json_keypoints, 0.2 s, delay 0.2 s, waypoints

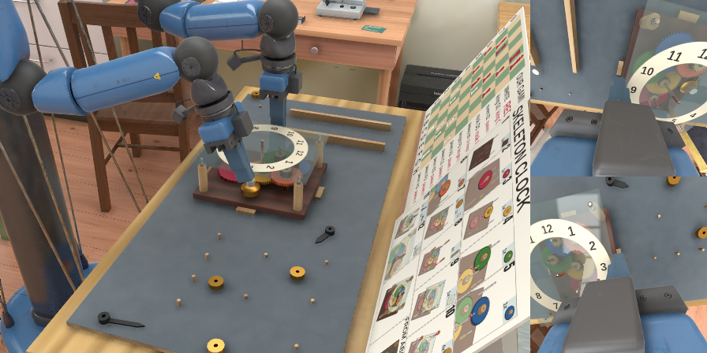R 512 -146 98, 36 -1 -93, -1 -100 1, 0. L 513 58 98, 0 1 -100, 0 -100 -1, 0. Base. Camera 822 -965 685, -26 79 -56, 95 31 0
{"right": {"points": [469.2, -144.3, 209.6, 512.5, -135.7, 97.6, 512.4, -155.7, 97.8]}, "left": {"points": [512.2, 56.2, 217.6, 512.7, 48.0, 97.5, 512.7, 68.0, 97.8]}, "base": [0.0, 0.0, 0.000]}

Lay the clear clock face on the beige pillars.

{"right": {"points": [469.4, -142.6, 199.4, 513.1, -131.3, 87.8, 513.1, -151.3, 87.6]}, "left": {"points": [512.6, 55.4, 207.6, 513.9, 44.2, 87.7, 514.0, 64.2, 87.5]}, "base": [0.4, 0.4, 0.001]}
